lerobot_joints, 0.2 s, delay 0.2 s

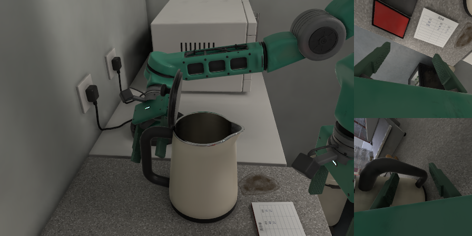R joints 6 31 10 42 91 -99 -26, 627 -98 107, 18 85 -50, 73 -45 -51, 72. L joints -24 -29 37 105 62 -151 86, 315 98 123, 0 0 -100, 0 -100 0, 104. Torso joints 511. Base. Camera 563 407 521, -1 -85 -53, -100 4 -5
{"right_j1.pos": 6.5, "right_j2.pos": 31.0, "right_j3.pos": 10.3, "right_j4.pos": 42.4, "right_j5.pos": 90.7, "right_j6.pos": -99.0, "right_j7.pos": -26.3, "right_grip.pos": 69, "left_j1.pos": -23.7, "left_j2.pos": -28.7, "left_j3.pos": 37.4, "left_j4.pos": 105.1, "left_j5.pos": 62.4, "left_j6.pos": -150.7, "left_j7.pos": 86.1, "left_grip.pos": 100, "t1.pos": 511.1, "forward.pos": 0.0, "left.pos": 0.0, "turn_left.pos": 0.0}

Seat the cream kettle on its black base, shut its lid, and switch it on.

{"right_j1.pos": 4.0, "right_j2.pos": 33.4, "right_j3.pos": 8.4, "right_j4.pos": 38.7, "right_j5.pos": 89.1, "right_j6.pos": -93.5, "right_j7.pos": -23.3, "right_grip.pos": 69, "left_j1.pos": -23.6, "left_j2.pos": -28.7, "left_j3.pos": 37.5, "left_j4.pos": 105.1, "left_j5.pos": 62.4, "left_j6.pos": -150.7, "left_j7.pos": 86.1, "left_grip.pos": 100, "t1.pos": 511.1, "forward.pos": 0.1, "left.pos": 0.0, "turn_left.pos": 0.0}
